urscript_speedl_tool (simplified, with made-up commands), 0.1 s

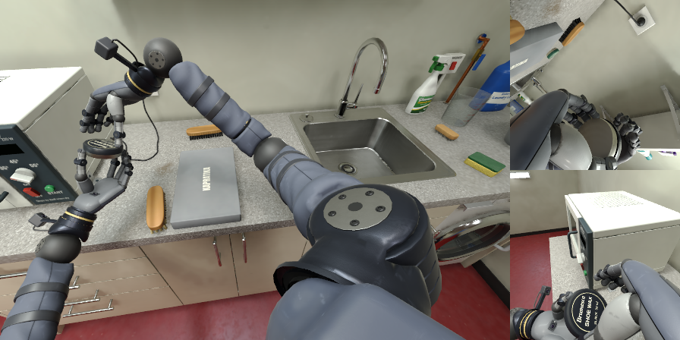R -343 286 412, -32 80 -50, -89 -7 46, 91, tips 15 -6 124, 21 100 126, 4 100 125, -12 100 122, -28 97 106. L -363 332 402, 17 -87 47, -34 -50 -80, 60, tips 19 -8 124, 21 -81 125, 3 -86 125, -14 -82 122, -28 -79 109. Camera 565, 0 69 72, 100 0 0

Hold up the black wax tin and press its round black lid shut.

right: speedl(in_tool([0.000, 0.000, 0.000, 0.00, 0.00, 0.00]), a=5)
right: rq_move(16)
right: set_thumb([0.000, 0.000, 0.000])
right: set_index([0.000, 0.000, 0.000])
right: set_middle([0.000, 0.000, 0.000])
right: set_ring([0.000, 0.000, 0.000])
right: set_little([0.000, 0.000, 0.000])
left: speedl(in_tool([0.000, 0.000, 0.000, 0.00, 0.00, 0.00]), a=5)
left: rq_move(136)
left: set_thumb([0.013, 0.002, 0.001])
left: set_index([-0.004, -0.014, 0.000])
left: set_middle([0.000, 0.000, 0.000])
left: set_ring([0.000, 0.000, 0.000])
left: set_little([0.000, 0.000, 0.000])
